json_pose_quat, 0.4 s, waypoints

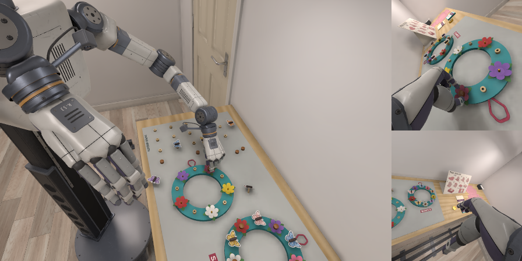R 450 -221 506, 0 0 -100, 98 -21 0, 96, tips 15 -12 123, 21 106 124, 4 106 125, -13 107 122, -28 104 102. L 529 186 50, 0 0 -100, -58 81 0, 12, tips 16 -28 124, 16 -66 126, 7 -44 65, -10 -41 58, -22 -42 53. Base. Camera 649 -390 800, -22 70 -68, 95 30 0
{"right": {"position": [0.450, -0.221, 0.506], "rotation": [0.000, -0.779, -0.627, 0.000], "gripper": 0.096, "thumb": [0.015, -0.012, 0.123], "index": [0.021, 0.106, 0.124], "middle": [0.004, 0.106, 0.125], "ring": [-0.013, 0.107, 0.122], "little": [-0.028, 0.104, 0.102]}, "left": {"position": [0.529, 0.186, 0.050], "rotation": [0.001, 0.304, -0.953, -0.002], "gripper": 0.012, "thumb": [0.016, -0.028, 0.124], "index": [0.016, -0.066, 0.126], "middle": [0.007, -0.044, 0.065], "ring": [-0.010, -0.041, 0.058], "little": [-0.022, -0.042, 0.053]}, "base": [0.000, 0.000, 0.000]}

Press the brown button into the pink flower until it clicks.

{"right": {"position": [0.451, -0.221, 0.506], "rotation": [-0.002, -0.776, -0.631, 0.000]}, "left": {"position": [0.545, 0.168, 0.054], "gripper": 0.014, "thumb": [0.015, -0.027, 0.124], "index": [0.016, -0.065, 0.126], "middle": [0.006, -0.044, 0.071], "ring": [-0.010, -0.040, 0.062], "little": [-0.021, -0.040, 0.058]}}
